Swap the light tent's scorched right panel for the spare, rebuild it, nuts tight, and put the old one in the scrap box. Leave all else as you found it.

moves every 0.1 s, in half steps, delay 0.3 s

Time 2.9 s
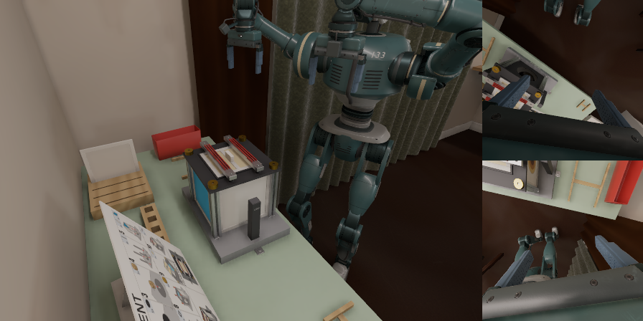C533 R503566499500600501420499560110e504526573 L562563435500600500580500440110e634520417

hold
B503501497
B512503489
B525505477
B537507466
B548509456
B556511449
B561512444
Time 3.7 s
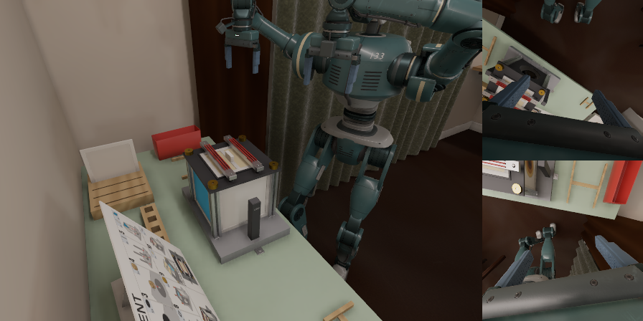C533 R498566498500600501423499564110e504526571 L553562430500600500576500435110e624520408

B564512441
B564511440
B562510443
B556510448
B549509454
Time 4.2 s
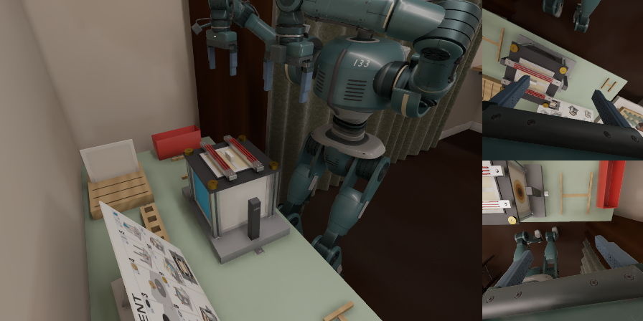C533 R477566494500600501440499580110e500526566 L516563416501600500559500419110e584520381

B539508463
B528506474
B515503486
hold
hold
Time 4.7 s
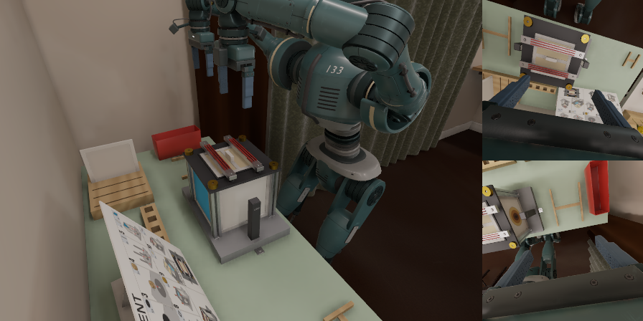C533 R464566495500600501451500587110e497526562 L492563412501600500548500412110e551520367

hold
hold
hold
hold
hold
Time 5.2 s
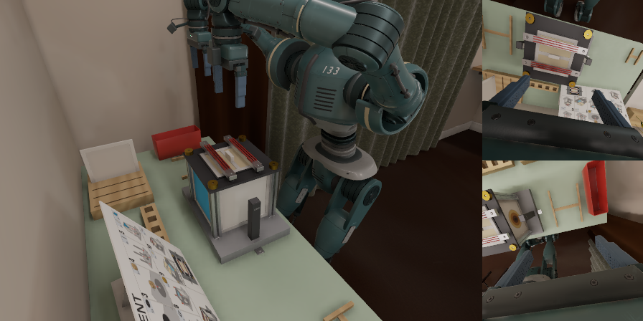C533 R464566496500600501452499588110e497526562 L492563413501600500547500412110e550520367

hold
R499502503500502500500
R501506509502506499500
R503510517504510500500
R503514521504516500500
R504518527506520499500
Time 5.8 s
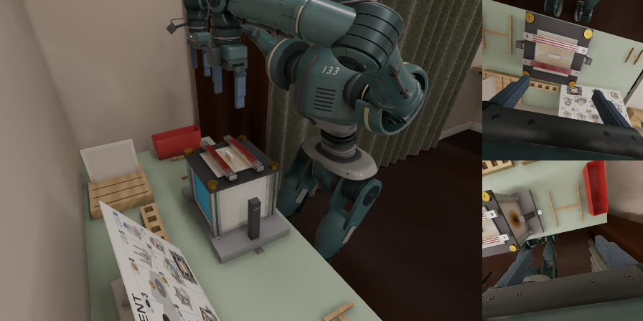C533 R464567496500600501454499589110e497527563 L491563412501600500547500412110e549520366

R506522534508524498500e512510516
R508526537508528498500e516510519
R510530541508532498500e515518521
R514532543507536496500e514526524
R514534543507542496500e514528524
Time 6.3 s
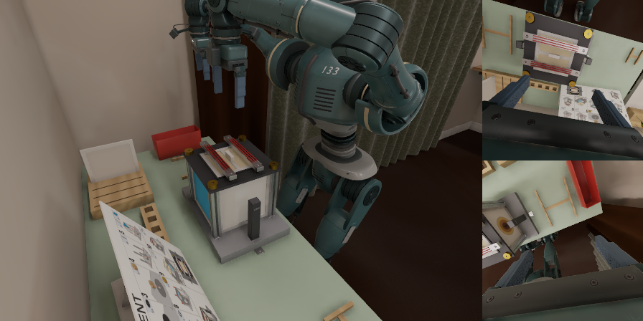C533 R465572504502600507472494596110e499530567 L491563412501600500547500412110e549520366

R516534539507546496500e514530524
R517534534504548495500e514536524
R518532527501552495500e514538524
R516528519499554494500e513538522
R512524509495556491500e509544520
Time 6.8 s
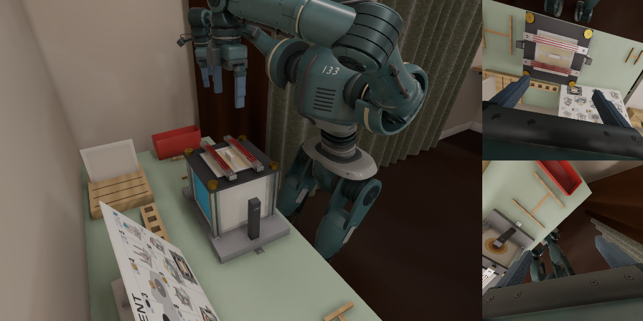C533 R470582516510599510515489598110e503538574 L491563412501600500547500412110e549520366

R508520502492558491500e506544515
R506518494491558489500e503546512
R505514485490556487500
R506512478490556483500e492546502
R504510472493554481500e487546498
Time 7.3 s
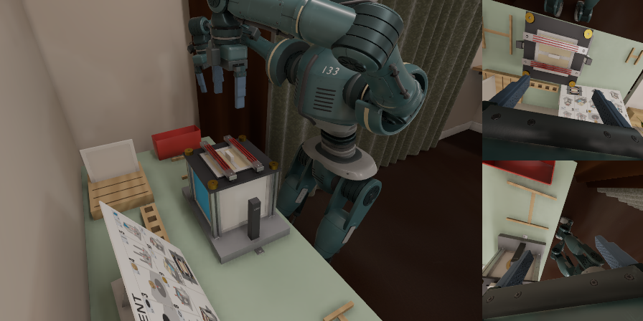C533 R472587518519598497559491580110e505550578 L491563413501600500547500412110e549520366

R504510467494552478500e481544495
R503508461496550477500e480544489
R503502457499548475500e469550483
R504500451504546475500e468532477 Le501498502
R505496449508544474500e465520476
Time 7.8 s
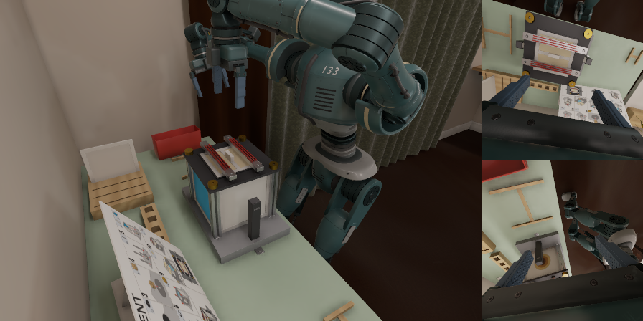C533 R473590510530593479588481544110e501562577 L491563413501600500547500412110e549520366

R505490446510542473500e462518471
R506488443513538474500e459514466
R504490444516534477500e457502462
R503488442517530481500e458496460
R503486438517524485500e455488455
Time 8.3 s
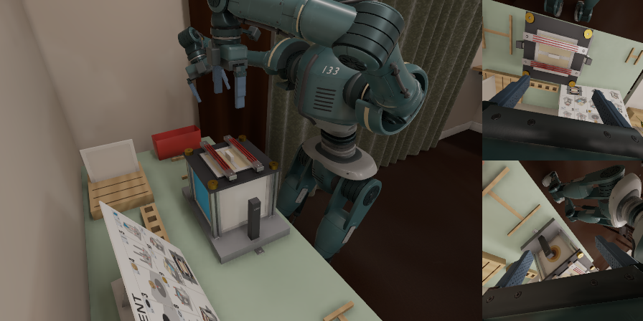C533 R475589496542586470591458505110e491569569 L491563413501600500547500412110e550519366

R501488434516518491500e457476454
R498490434516514495500e456472449
R497492432513510499500e459468445
R496494433512506505500e465460444 Le500494500
R492496435512506509500e471450447
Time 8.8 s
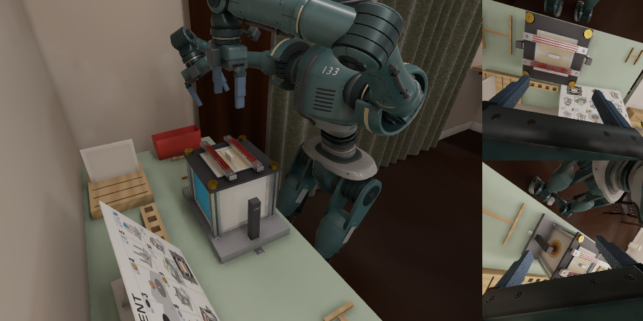C533 R475586478546585475583448478110e479565557 L491563412501600500547500412110e550520367

R491498441512506512500e477444444
R488496447513504514500e484438449
R485496455513506518500e490438450
R482496462514508520500e495440456
R479496468514508520500e502438460
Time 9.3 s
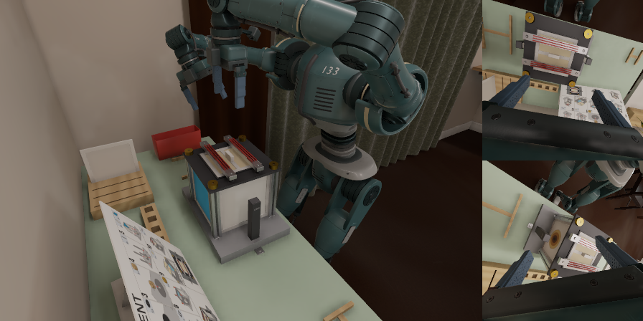C533 R473585463539590483585457469110e472551542 L491563412501600500547500412110e550520367

R478494474511508519500e507440464
R476492479511510519500e510446469
R475490485509510520500e513448471
R473490490508510518500e516450477
R474488495508510518500e516456479
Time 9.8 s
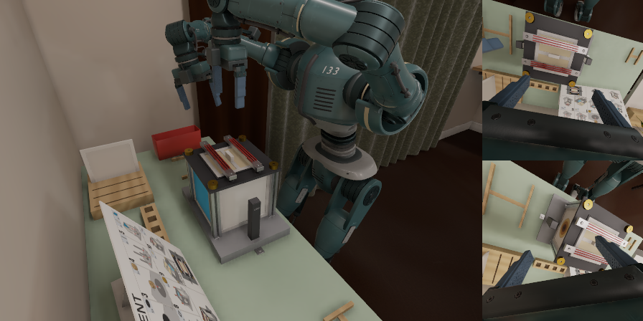C533 R467583454522597492588477458110e473535531 L491563412501600500547500412110e550519367

R476488495507508517500e515462482
R477488497506508515500e514468485
R481490499504508511500e515472489
R487492501503506510500e511478491
R489494502502504508500e509486495
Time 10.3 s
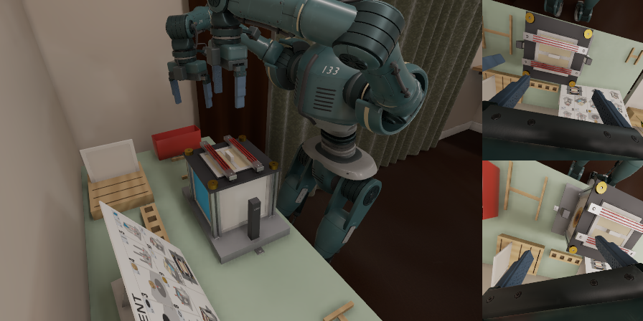C533 R460580453504600498586495449110e477524526 L491563412500600500547500412110e550519367

R493494500e504492495
Re502496496
hold
hold
hold
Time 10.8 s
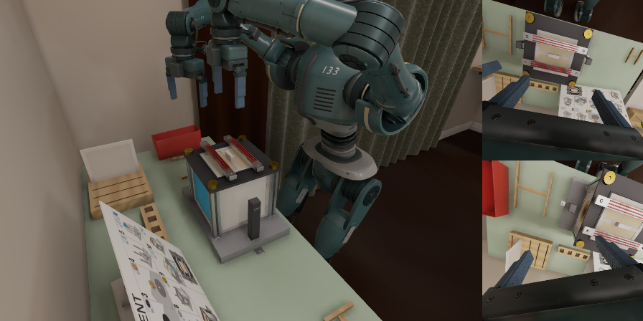C533 R458579453500600500585500447110e479521524 L491563412501600500547500412110e550520367

R498506501 L500506500
R498520501e500518500 L500520500e496524498
R500536500e500536500 L500536500e496540498
R500548500e500546500 L500548500e499548498
R500550500e498546501 L500550500e499546498
R501548502e497546499 L500548500e499546498
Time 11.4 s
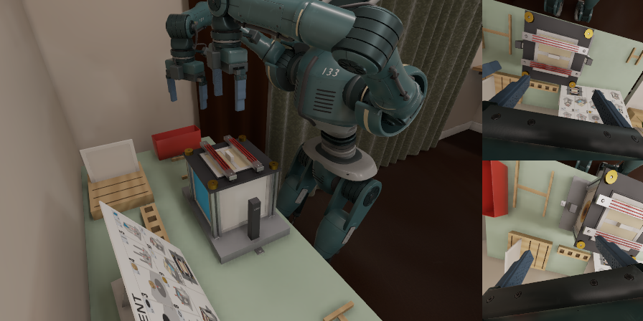C533 R458584453500600500585500447110e479524524 L491568413501600500547500412110e549524366

R500540500e500542500 L500540500e500542500
R500528500e503536498 L500528500e502534503
hold
hold
hold
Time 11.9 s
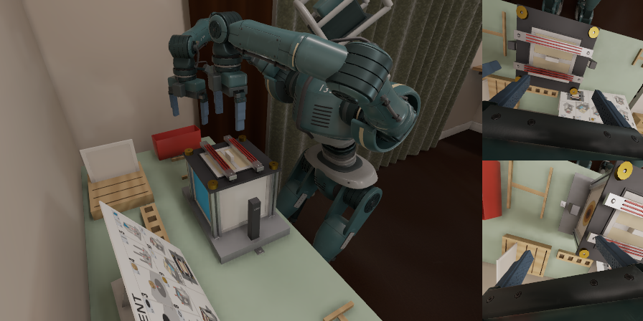C533 R458595453500600500585500447110e479536525 L491578412501600500547500412110e549535366

L500502500
hold
R500502496500510500460 L504502500500504500460
R501502486500536500460 L516508500500512500460
R502500476500562500460 L530516499500524500460
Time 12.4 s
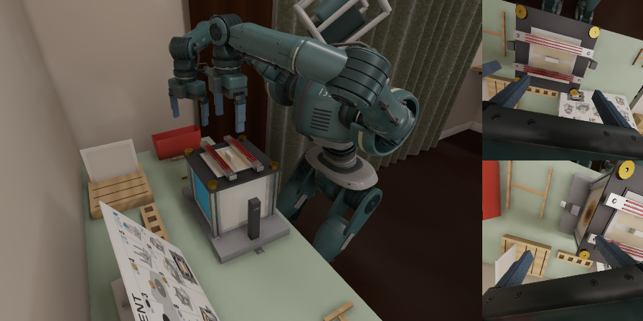C533 R458595453500600500585500447108e479536525 L491578413501600500547500412110e549536366

R502500468499584503460 L546526499500536500460
R502500464499594503460 L559530498500546500460
R504500463500598500460e516474456 L566534498500554500460
R504502463498598501468e518476455 L569536499500556500465
R501502462499598503500e506492462 L571538498500556500500
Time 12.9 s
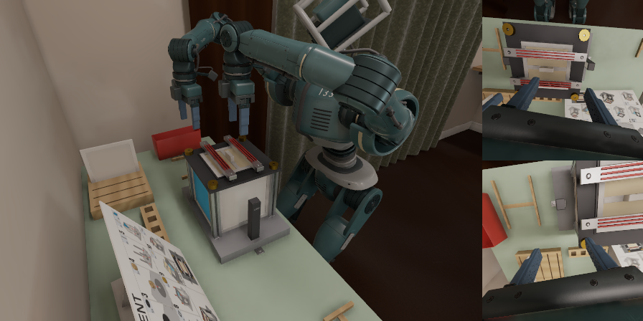C533 R458595445500600500533500406063e480533517 L503584412500600500518500402066e554539360

R502502464498598501500 L569542499500556500500
R502506464498598501500e500502465 L560550500499554498500e521528472
R501514467498598501500e500504465 L547558501499550498500e514530476
R501536474500596500500e491516473 L530560499500540500500e503532482
R502552483500590500500e488518479 L514556501500530500500e497530488
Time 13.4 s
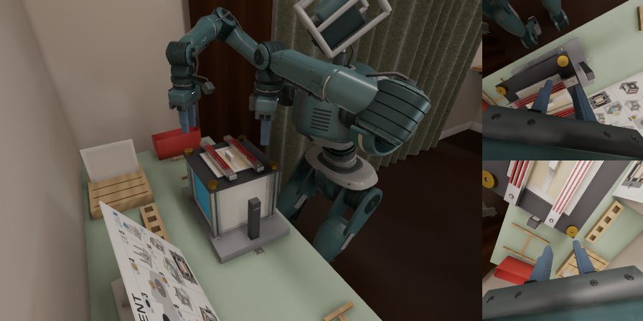C533 R459595436500600500454500411036e483530507 L519594412500600500471500404035e561546350

R501556490498568501500 L504542500500518500500
R501544497498544501500 L500528500500510500500
R500522500500520500500
R500506500500506500500 L500504500500502500500
R500500500
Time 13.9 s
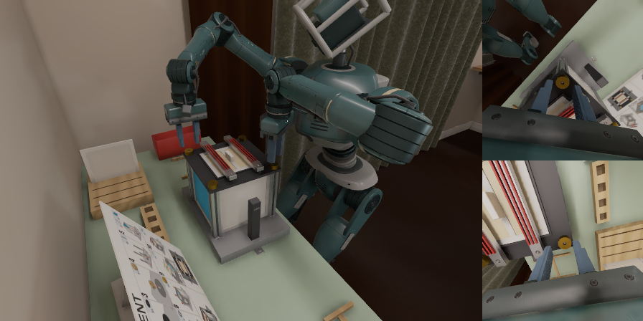C533 R459607432500600500407500463036e481533501 L523607412500600500448500414035e561553347

hold
R498500501500502500497 L500500500500504500500
R497504502500514500497 L500504500500518500500
R495510503500520500500 L500508500499532498500
R497514502500518500500 L500512500499536498500
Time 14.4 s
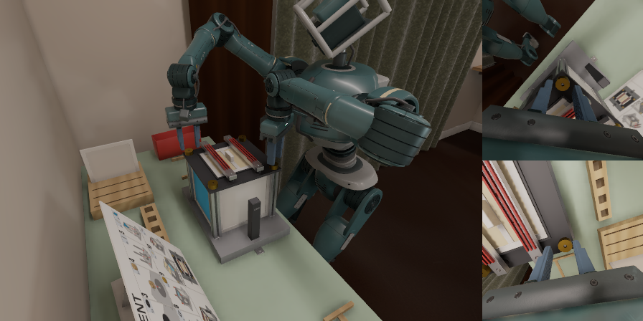C533 R459608432500600500406500466033e481533501 L523608412500600500445500416035e560553347

R498518501500512500500 L500514500500532500500
R500518500500506500500 L500520500500518500500
R500516500 L500520500
hold
R498502501500500500483 L500502500500500500480
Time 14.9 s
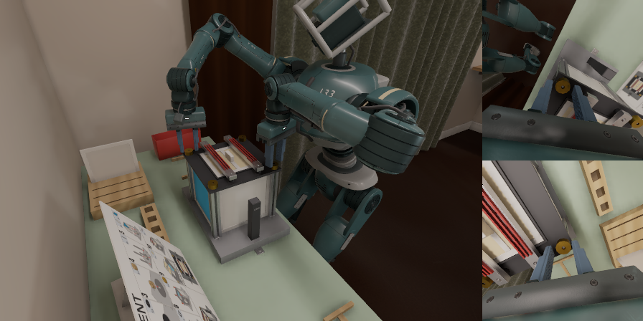C533 R459612433500600500403500477033e480534500 L523612413500600500426500432035e559557346

hold
L500500500
hold
R503500501500494500500 L500500500500486500500
R503500501500476500500 L500500500500442500500e505482501
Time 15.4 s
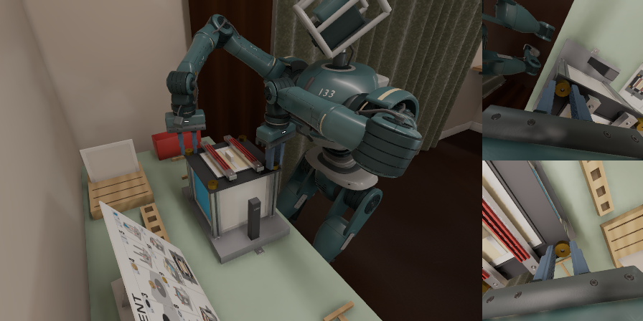C533 R458612433500600500403500477025e480534500 L523612413500600500426500432025e559558346

R503500501500452500500 L500500500501400502500
R502500499502416499500 L500500500501384502500
R502500499502390499500 L500500500501382502500e508474507
R502498499501380497500 L500500500501382502500
R503498501501378497500 L500500500503380501500
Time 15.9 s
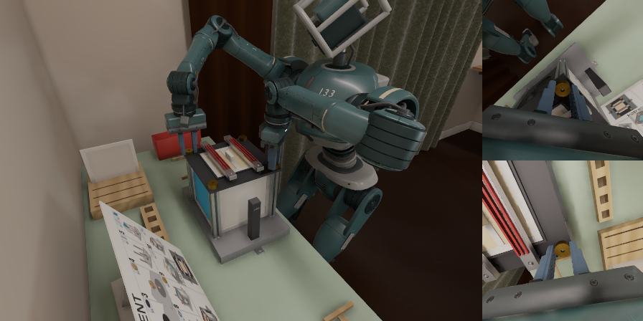C533 R458612433499600500416500446025e478536501 L523612413500600500477500403025e560554347

R502498499502380496500 L500500500503382501500e510474508
R502498499503382498500 L500500500501384502500
R503498501502380499500e490518503 L500500500501382502500
R503498501502380499500 L500500500501382502500e509472511
R502498499502380499500 L500500500501382502500
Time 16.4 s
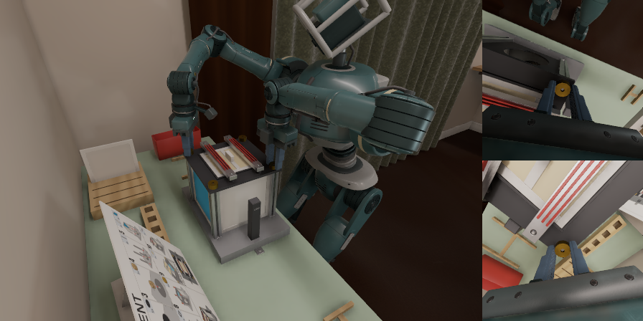C533 R458612433500600500510500401025e474544504 L523612412500600500575500434025e562547349

R502498499503380498500 L500500500501382502500e510470513
R502498499503380498500 L501500502501382502500
R502498499502380499500 L501500502501384502500e512466516
R502498499502380499500 L501500502501384502500
R503498498502380499500e495514503 L501500502501380502500
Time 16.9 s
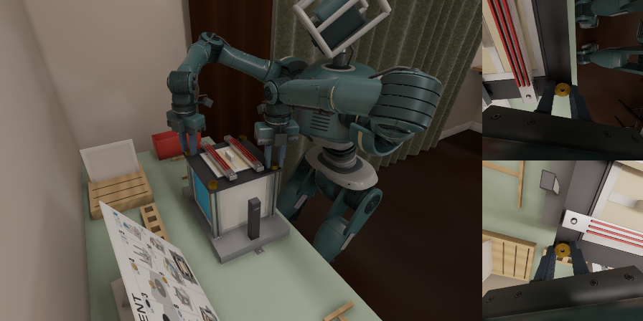C533 R458612433500600500597500475025e471549505 L523612413501600500589500546025e564539352

R503498498501380497500 L503500501500382500500
R503498498501378497500 L503500501500382500500e512462525
R503498498501380497500 L503500501500382500500
R503498498501382497500 L503500501500384500500
R503498498502380499500e497510499 L504500502500382500500e513460534
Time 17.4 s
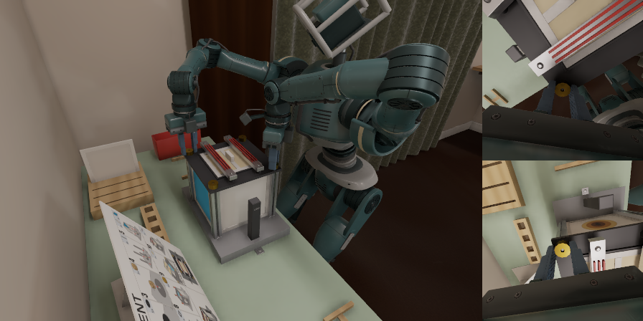C533 R458612433499600500573500568025e469554506 L523612412500600500511500599025e567530357

R503498498502380499500 L504500502500384500500
R503498498502378499500 L504500502500382500500
R502498499503382498500 L502500503500384500500e507476528
R502498499503380498500 L502500503500382500500e504488514
R503498498502394499500 L502500503503396501500
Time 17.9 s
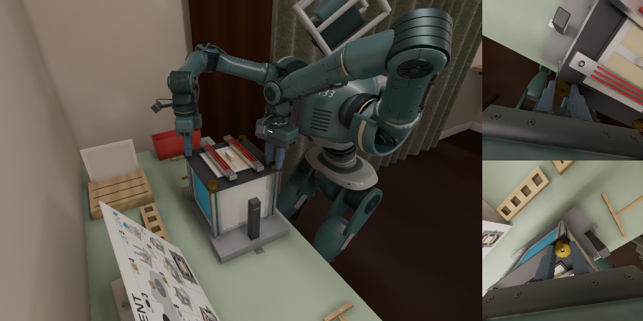C533 R458612433500600500463500593025e468558507 L523612412500600500412500547025e570520367

R503498498500438500500 L502502503503440501500e502492508
L502502503500480500500
R502498499
R502498499500500500500
hold
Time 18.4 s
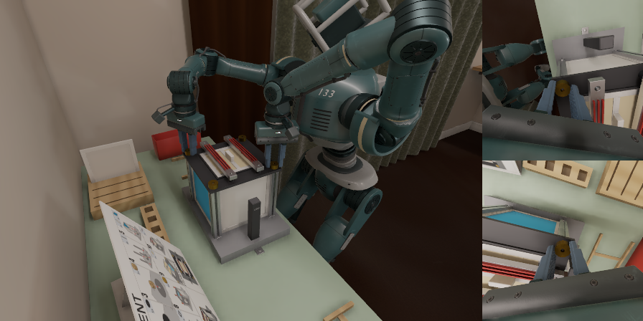C533 R458612433500600500417500555025e467560506 L523612412500600500401500489025e571518370

L500500500500500500500
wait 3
R503498501500524500510 L502500503500528500510
R503498501500554500508 L502500503500556500508
R502498499500586500500 L504500502500586500500
R500500500498608501500 L502502499500608500500
